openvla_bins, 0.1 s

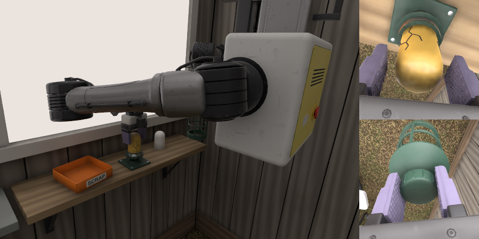R 74 -63 830, -6 96 28, 40 -24 88, 39. L -185 76 931, -6 96 28, 58 -20 79, 71. Base. Camera 464, 6 -96 -29

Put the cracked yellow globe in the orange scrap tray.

128 128 128 128 128 128 78 128 130 129 128 128 128 193 128 128 128
